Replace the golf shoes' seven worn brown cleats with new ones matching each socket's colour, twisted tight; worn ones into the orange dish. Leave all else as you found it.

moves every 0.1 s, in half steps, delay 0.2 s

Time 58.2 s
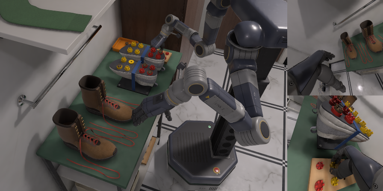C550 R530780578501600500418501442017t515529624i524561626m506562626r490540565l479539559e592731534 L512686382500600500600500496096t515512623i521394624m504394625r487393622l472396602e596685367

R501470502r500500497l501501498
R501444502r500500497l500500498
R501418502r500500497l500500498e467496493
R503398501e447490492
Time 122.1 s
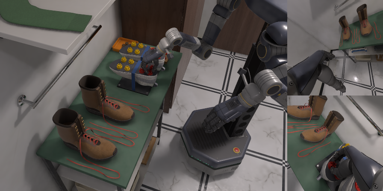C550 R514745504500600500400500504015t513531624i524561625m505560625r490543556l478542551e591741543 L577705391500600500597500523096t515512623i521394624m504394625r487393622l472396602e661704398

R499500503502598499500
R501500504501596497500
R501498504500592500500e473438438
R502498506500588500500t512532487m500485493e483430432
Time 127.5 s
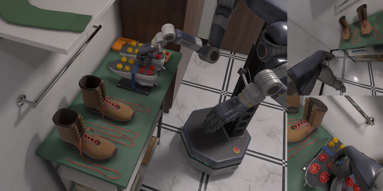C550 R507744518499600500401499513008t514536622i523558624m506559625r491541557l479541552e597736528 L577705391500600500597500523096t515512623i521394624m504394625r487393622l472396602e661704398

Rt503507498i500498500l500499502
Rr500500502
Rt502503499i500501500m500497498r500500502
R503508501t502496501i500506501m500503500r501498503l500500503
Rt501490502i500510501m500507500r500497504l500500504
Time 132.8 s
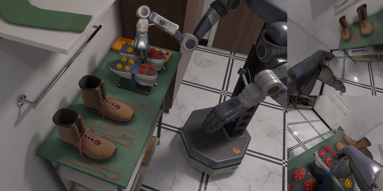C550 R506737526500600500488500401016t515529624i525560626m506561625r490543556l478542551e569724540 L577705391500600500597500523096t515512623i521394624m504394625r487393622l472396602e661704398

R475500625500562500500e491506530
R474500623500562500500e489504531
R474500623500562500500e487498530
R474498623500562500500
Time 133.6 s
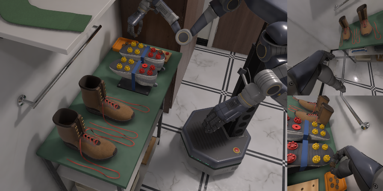C550 R493737578500600500413500451016t515529625i525560626m506561625r490543556l478542551e564725553 L577705391500600500597500523096t515512623i521394624m504394625r487393622l472396602e661704398

R473512619503560501500e482484527
R478542604503552501500e497500524
R484574580501542502500e511514519
R491602547501524502500e524530508
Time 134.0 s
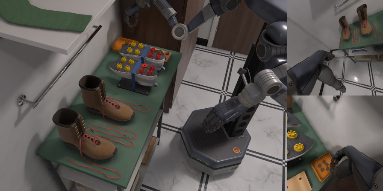C550 R488738601501600499401501489016t515529624i525560626m506561625r490543556l478542551e560722560 L577705391500600500597500523096t515512623i521394624m504394625r487393622l472396602e661704398

R497614517501508502500e532536501
R501602502
R502576499
R502542499
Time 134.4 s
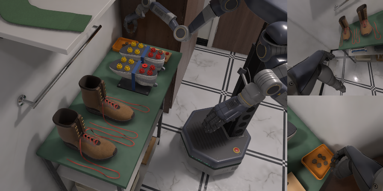C550 R485761613500600499400500510016t515529624i525560626m506561625r490543556l478542551e564727563 L577705391500600500597500523096t515512623i521394624m504394625r487393622l472396602e661704398

hold
R502500499
hold
hold
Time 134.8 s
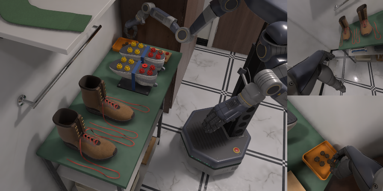C550 R485768613500600499400500509016t515529625i525560626m506561625r490543556l478542551e567730563 L577705391500600500597500523096t515512623i521394624m504394625r487393622l472396602e661704398

hold
hold
R502498499
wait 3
R502522503
R502546503
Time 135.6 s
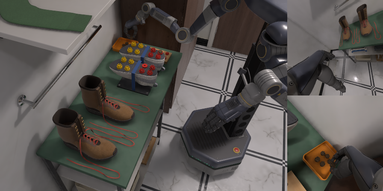C550 R485768613500600500400500509016t515529625i525560626m506561625r490543556l478542551e567730562 L577705391500600500597500523096t515512623i521394624m504394625r487393622l472396602e661704398

R503556501i498490497m500497500
R503550501t502510498i498493498m500498500
R501530502t501503499i499498499m500499499
R501510502t500499500i500501500m500500499
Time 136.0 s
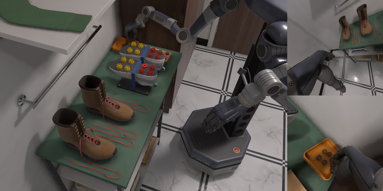C550 R485776613500600499400500509016t515529624i525560626m506561625r490543556l478542551e569732563 L577705391500600500597500523096t515512623i521394624m504394625r487393622l472396602e661704398

Rt500498500i500502500m500502500
Rt500497500i500503500m500504500
Rt500496500i500504500m500505500
Ri500505500m500503500r500499501l500500501
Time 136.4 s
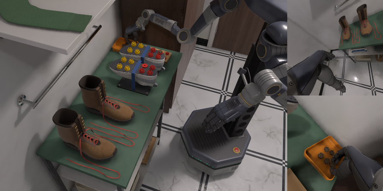C550 R485780613500600500400500509019t514527625i525562626m506562625r490543556l478542551e570732564 L577705391500600500597500523096t515512623i521394624m504394625r487393622l472396602e661704398

Rt501500500i500505499m500502500r500498503l500498504
Ri499502499r500497505l500499503
Rr500498506l501498505
R503494501t500499500i499502500m500503500r500500504l500500503
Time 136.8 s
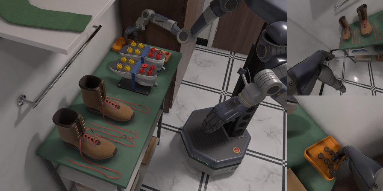C550 R485780613500600500400500509027t515524625i525567626m506566625r490542557l478541552e570732564 L577705391500600500597500523096t515512623i521394624m504394625r487393622l472396602e661704398

R503472501r500500504l500500503
R509450496500498500500i500501500r500500502l500500502
R538454475500488500500r500500502
R571472451500476500500r500500502e543532467
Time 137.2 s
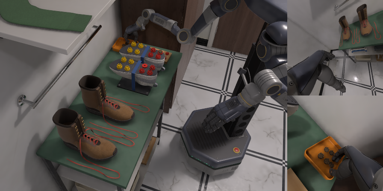C550 R485778613500600499400500509029t515525625i523569625m506569625r490541563l478540557e569732563 L577705391500600500597500523096t515512623i521394624m504394625r487393622l472396602e661704398

R588488437500468500500l501500501
R594498432499464498500
R596502431499464498500
R594504432499466498500l500499501
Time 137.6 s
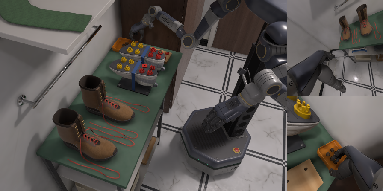C550 R498771604499600500400499494030t515524625i524569625m506570625r490540566l478540558e578738558 L577705391500600500597500523096t515512623i521394624m504394625r487393622l472396602e661704398

R594504432499466498500
R595502434497464499500
R595502434497464499500
R591504435499466498500
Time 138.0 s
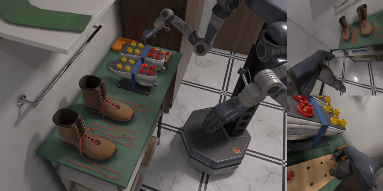C550 R518771589500600501405500469030t515524625i524569625m506570625r490540566l479539560e598747557 L577705391500600500597500523096t515512623i521394624m504394625r487393622l472396602e661704398

R579504445499472498500
R560502460497478499500
R532502479497488499500
R510502493
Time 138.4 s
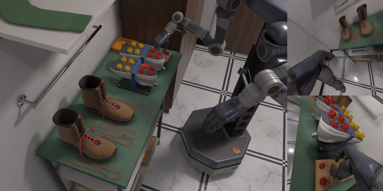C550 R537771575500600501415500447030t515524625i524569625m506570625r490540566l479539560e621751565 L577705391500600500597500523096t515512623i521394624m504394625r487393622l472396602e661704398

hold
hold
hold
hold
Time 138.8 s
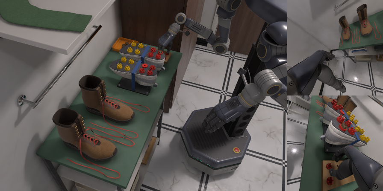C550 R541772572500600500418500442030t515524625i524569625m506570625r490540566l479539560e626751568 L577705391500600500597500523096t515512623i521394624m504394625r487393622l472396602e661704398

hold
R502500503
hold
hold
hold
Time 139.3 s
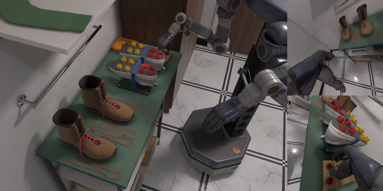C550 R541772572500600500418500442030t515524625i524569625m506570625r490540566l479539560e626751568 L577705391500600500597500523096t515512623i521394624m504394625r487393622l472396602e661704398

R501518502
R501536502
R501538502
R501530502t500505500i500496500m500497500
R501518502t500506500i500495500m500496500
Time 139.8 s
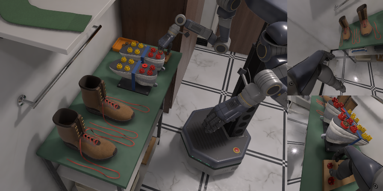C550 R541776572500600500418500442030t515524625i524569625m506570625r490540566l479539560e628750569 L577705391500600500597500523096t515512623i521394624m504394625r487393622l472396602e661704398

Rt500506500i500495500m500496500
Rt500506500i500495500m500496500
Rt500506499i500495500m500496500
Rt500501500i500499500m500496501
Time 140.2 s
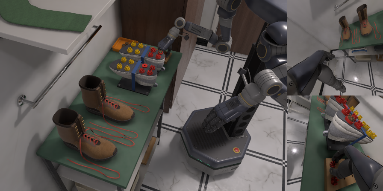C550 R541780573500600500418500442022t515528625i524565625m506566625r490540566l479539560e631750570 L577705391500600500597500523096t515512623i521394624m504394625r487393622l472396602e661704398

Rt500501499m500495500
Rt501509498i499496499m500498499r500500499l500500499
Rt501516496i499492498m500497498r500500497l501500498
Rt501516496m500497498l501500497
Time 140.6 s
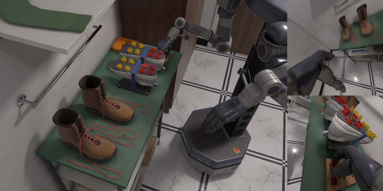C550 R541780572500600500418500442019t515529625i524563626m506562626r490540566l479539560e630750570 L577705391500600500597500523096t515512623i521394624m504394625r487393622l472396602e661704398

R501498502t501516495i499492497m500495497r500500497
R501488502i498491497m500494497r500500497l501500497
R501470502t503515495m500493497r500500497
R501444502r500500497l500500498
